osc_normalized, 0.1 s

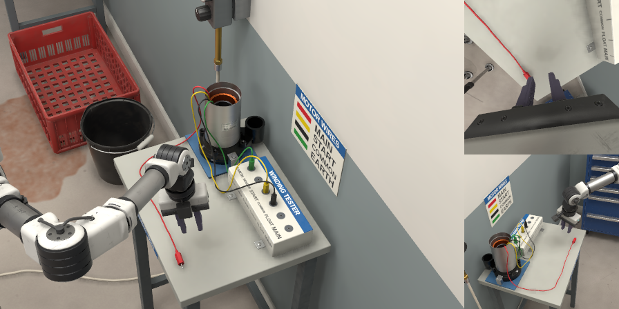R 697 -52 96, 15 -10 -98, 98 -10 16, 28. Camera 549 -1136 1547, 15 66 -74, 98 -19 2

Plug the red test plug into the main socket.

[-0.042, -0.004, -0.026, -0.088, 0.028, 0.058, 0.48]
